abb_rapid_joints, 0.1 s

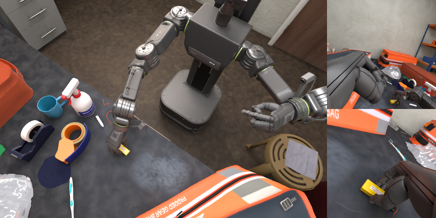R joints 88 1 -66 29 57 -59 31, 759 -45 20, 5 17 -98, 100 0 5, 18, tips 15 18 105, 18 48 106, 5 48 105, -10 48 102, -23 44 91. L joints 87 59 -33 92 100 -66 56, 528 253 370, 20 -88 -43, -96 -9 -26, 0, tips 18 -37 68, 14 -40 104, 5 -37 63, -9 -34 56, -19 -32 51. Torso joints 447. Camera 862 158 819, -41 -19 -89, -56 82 9
T_ROB_R: MoveAbsJ [87.5,0.9,-66.0,28.6,57.5,-59.2,30.6], vmax, fine, tool0;
T_ROB_R: g_MoveTo 17.5;
T_ROB_R: Set_thumb [14.7,18.2,104.8];
T_ROB_R: Set_index [18.3,48.4,106.2];
T_ROB_R: Set_middle [4.8,48.1,105.5];
T_ROB_R: Set_ring [-9.9,47.9,101.6];
T_ROB_R: Set_little [-22.7,44.2,91.5];
T_ROB_L: MoveAbsJ [87.4,59.4,-32.6,91.9,100.2,-66.4,55.7], vmax, fine, tool0;
T_ROB_L: g_MoveTo 0.0;
T_ROB_L: Set_thumb [17.9,-37.2,67.7];
T_ROB_L: Set_index [14.4,-40.4,104.5];
T_ROB_L: Set_middle [5.2,-36.6,62.6];
T_ROB_L: Set_ring [-8.7,-33.9,55.7];
T_ROB_L: Set_little [-19.1,-32.4,50.6];
Set_torso [446.6];

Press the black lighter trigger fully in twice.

T_ROB_R: MoveAbsJ [89.7,1.6,-71.0,36.0,50.8,-62.2,33.7], vmax, fine, tool0;
T_ROB_R: g_MoveTo 3.0;
T_ROB_R: Set_thumb [13.7,49.2,93.8];
T_ROB_R: Set_index [16.3,28.4,97.1];
T_ROB_R: Set_middle [3.8,39.1,101.5];
T_ROB_R: Set_ring [-9.9,45.9,100.5];
T_ROB_R: Set_little [-22.6,43.2,90.9];
T_ROB_L: MoveAbsJ [89.7,56.8,-35.7,92.9,94.6,-67.1,56.7], vmax, fine, tool0;
T_ROB_L: Set_thumb [18.0,-37.2,67.3];
T_ROB_L: Set_index [14.1,-40.3,104.4];
T_ROB_L: Set_middle [5.0,-36.3,62.7];
T_ROB_L: Set_ring [-8.7,-33.9,55.6];
T_ROB_L: Set_little [-19.0,-32.4,50.5];
